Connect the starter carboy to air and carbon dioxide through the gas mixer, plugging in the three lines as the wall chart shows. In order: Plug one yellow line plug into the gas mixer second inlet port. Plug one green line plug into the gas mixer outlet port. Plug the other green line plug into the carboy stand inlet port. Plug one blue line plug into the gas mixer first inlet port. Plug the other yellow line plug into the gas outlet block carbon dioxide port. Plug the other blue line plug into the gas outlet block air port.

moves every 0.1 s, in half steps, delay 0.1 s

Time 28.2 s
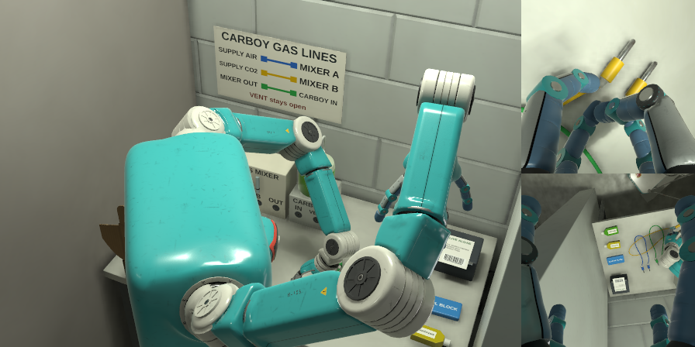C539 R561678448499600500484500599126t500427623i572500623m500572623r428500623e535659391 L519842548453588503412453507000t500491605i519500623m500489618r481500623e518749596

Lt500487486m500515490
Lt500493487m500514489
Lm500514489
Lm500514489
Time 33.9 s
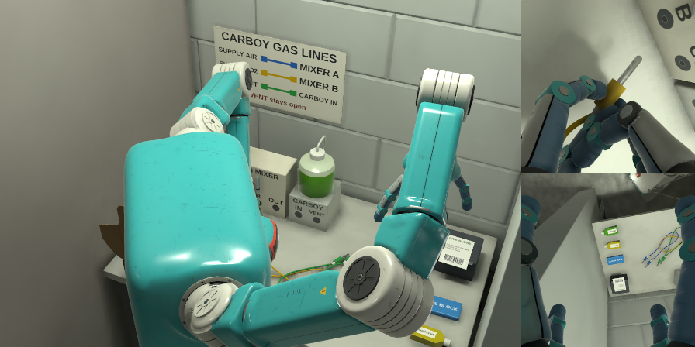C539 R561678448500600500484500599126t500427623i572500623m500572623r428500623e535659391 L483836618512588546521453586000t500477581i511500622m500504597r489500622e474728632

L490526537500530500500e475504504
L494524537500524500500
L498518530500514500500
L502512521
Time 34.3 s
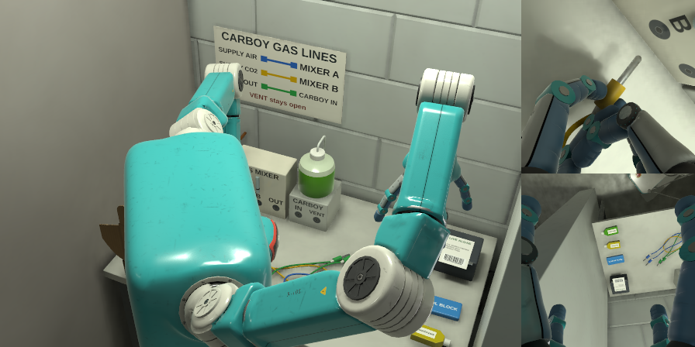C539 R561678448500600500484500599126t500427623i572500623m500572623r428500623e535659391 L482841625519588544536452580000t500476581i511500622m500504597r488500622e470728633

L503504510499500498500
hold
hold
hold
hold
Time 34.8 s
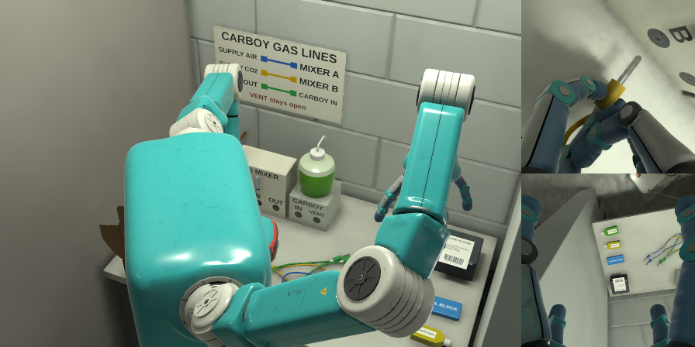C539 R561678448500600500484500599126t500427623i572500623m500572623r428500623e535659391 L483842627520588543536453580000t500476580i511500622m500504596r488500622e470729633

hold
hold
hold
hold
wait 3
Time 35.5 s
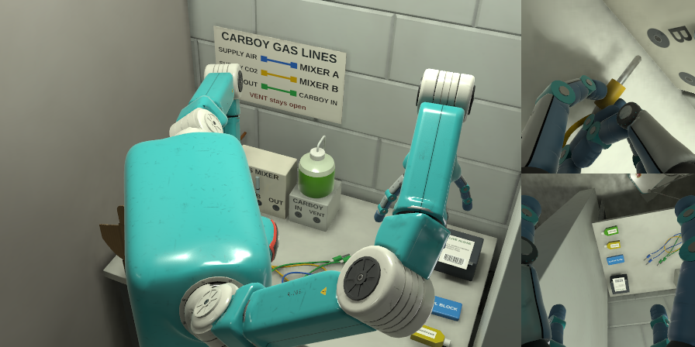C539 R561678448500600500484500599126t500427623i572500623m500572623r428500623e535659391 L483842627520588543536452580000t500476580i511500622m500504597r488500622e470729633

L498498501
hold
hold
hold
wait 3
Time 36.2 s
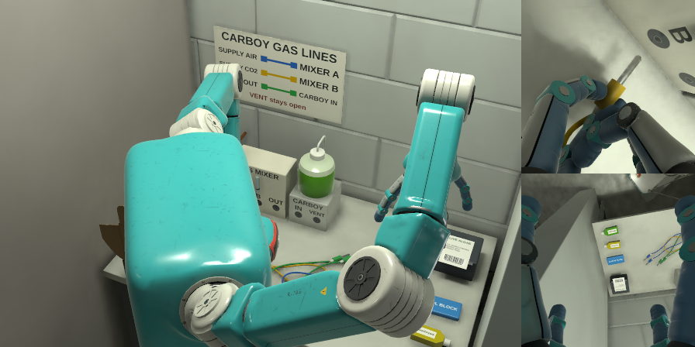C539 R561678448500600500484500599126t500427623i572500623m500572623r428500623e535659391 L483842627520588543536453580000t500476581i511500622m500504597r488500622e470729633

hold
hold
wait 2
L506500508498502501500
L511500517496506502500
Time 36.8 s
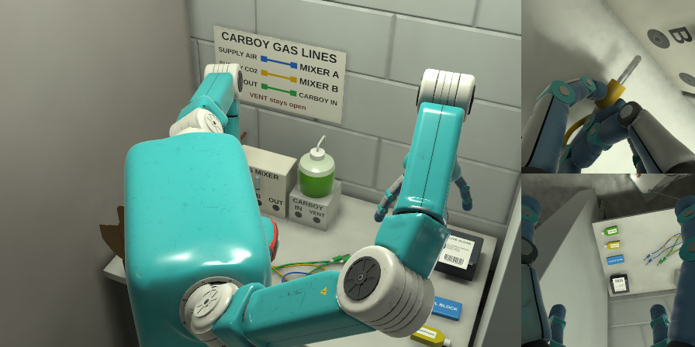C539 R561678448500600500484500599126t500427623i572500623m500572623r428500623e535659391 L483842627520588543536453580000t500476580i511500622m500505596r488500622e470729633

L513500520496506502500
L512502519498506501500
L506500512
L502498504
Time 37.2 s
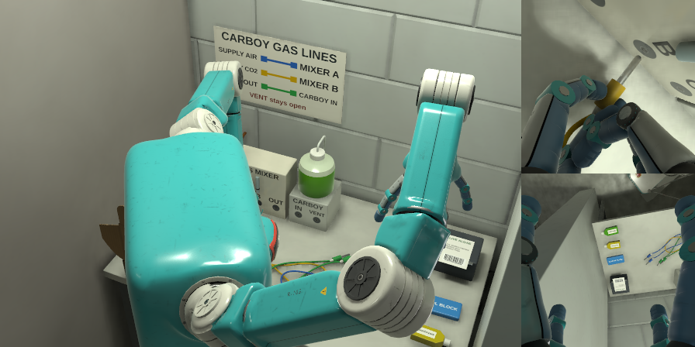C539 R561678448500600500484500599126t500427623i572500623m500572623r428500623e535659391 L486843632521589540540455580000t500476580i511500622m500504597r488500622e470727633

hold
hold
hold
hold
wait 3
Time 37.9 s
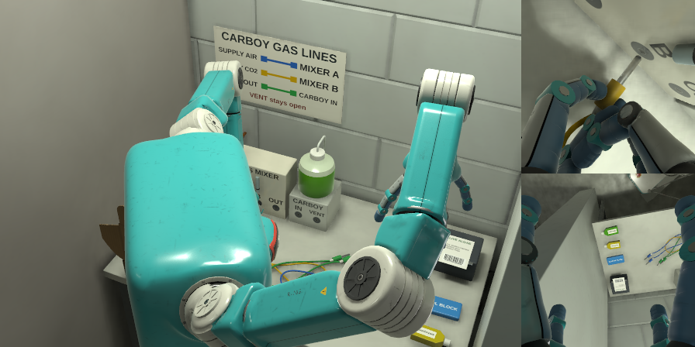C539 R561678448500600500484500599126t500427623i572500623m500572623r428500623e535659391 L486843632521589540540455580000t500476580i511500622m500505596r488500622e470727633

hold
hold
hold
hold
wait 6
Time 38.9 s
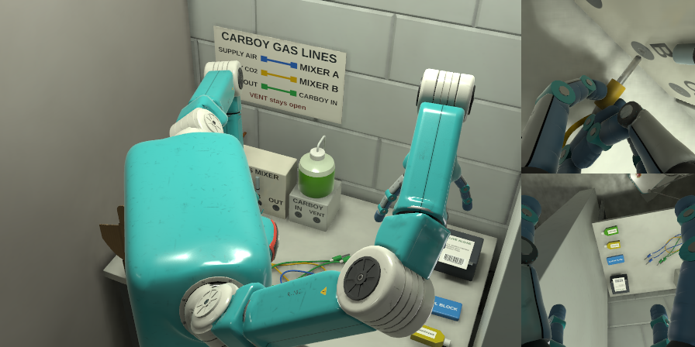C539 R561678448500600500484500599126t500427623i572500623m500572623r428500623e535659391 L486843632521589540540455580000t500476580i511500622m500505596r488500622e470727633

hold
hold
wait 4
L498498501498500501500
L496498502
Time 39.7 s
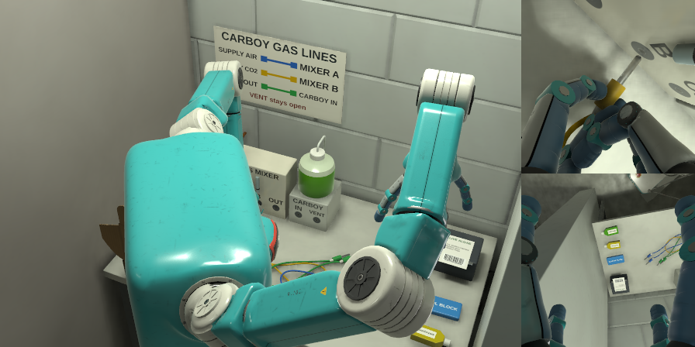C539 R561678448500600500484500599126t500427623i572500623m500572623r428500623e535659391 L486843632521589540540455580000t500476580i511500622m500505596r488500622e470727633

L499498507
L503498510
L506496512
L505496513
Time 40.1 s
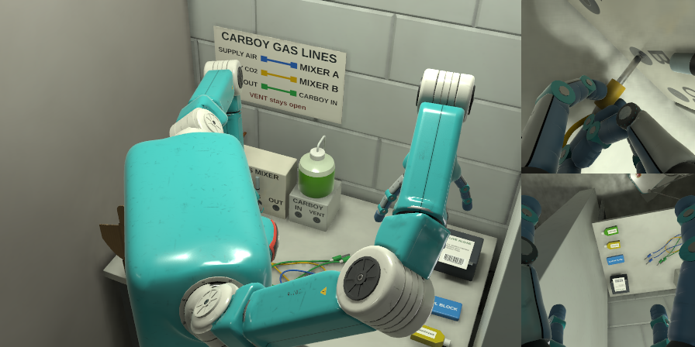C539 R561678448500600500484500599126t500427623i572500623m500572623r428500623e535659391 L486843633520589540540455580000t500476580i511500622m500504597r488500622e470726633

L505498513
L505498513
L505498513
L506498515
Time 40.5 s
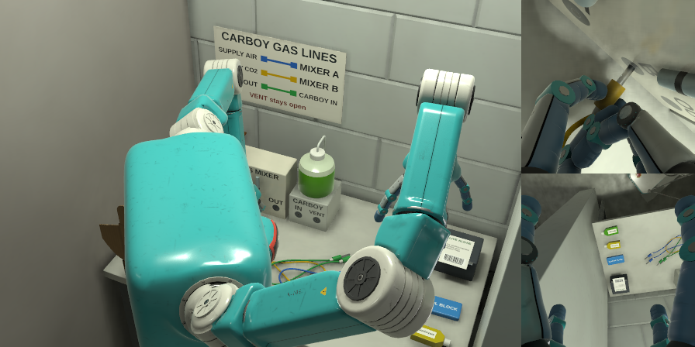C539 R561678448500600500484500599126t500427623i572500623m500572623r428500623e535659391 L487843636520590539540456580000t500476580i510500621m500505596r488500622e470725633

L505498513
hold
hold
hold
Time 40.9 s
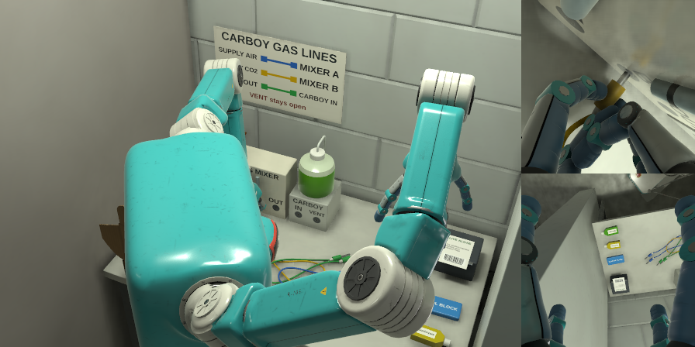C539 R561678448500600500484500599126t500427623i572500623m500572623r428500623e535659391 L488843637520590539540456580000t500476580i510500621m500505596r488500622e470725633

Li501500498m500508489r500500498
Li508500499r492500499
Li508500499r492500499
Li508500499r492500499
Li505500502r496500502
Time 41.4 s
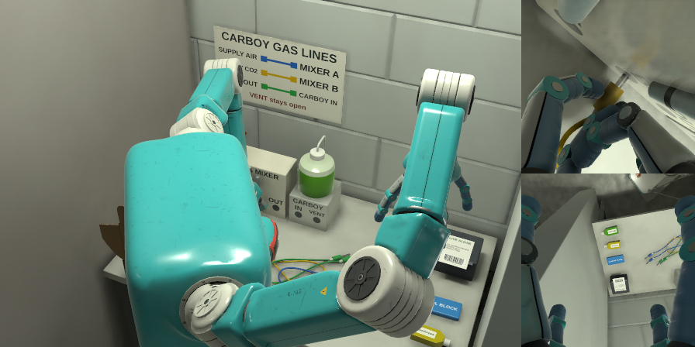C539 R561678448500600500484500599126t500427623i572500623m500572623r428500623e535659391 L488843637520589540540455580000t500476580i515500620m500505597r483500620e470725633

Li502500503r500500503
Li499500503
L500498500m500508488r503500501
Lr502500500
